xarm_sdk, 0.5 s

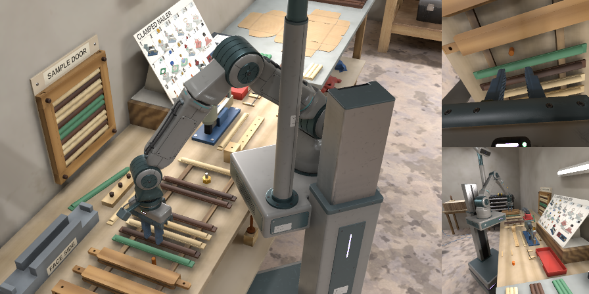R -43 507 97, 0 0 -100, 80 60 0, 30. Base. Camera -1114 654 1179, 77 -24 -59, -31 -95 -1
arm.set_servo_cartesian([-43.2, 507.3, 96.8, -179.9, 0.3, 127.2])
arm.set_gripper_position(233)
base.move(0.0, 0.0, 0.0)

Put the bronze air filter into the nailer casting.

arm.set_servo_cartesian([-60.9, 518.3, 68.6, -180.0, -0.2, 130.0])
